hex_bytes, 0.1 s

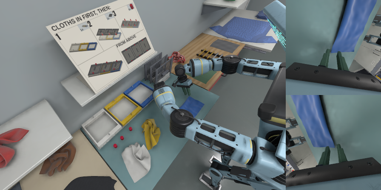R 279 782 652, 34 88 -33, -63 47 62, 23. L 127 780 492, 33 88 -33, 64 -47 -61, 23. Base. Camera 821, -7 76 65, 100 9 0

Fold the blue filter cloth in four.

8027E17CB7957FE800BC17F98167C586F7EF7F0BE0800800800
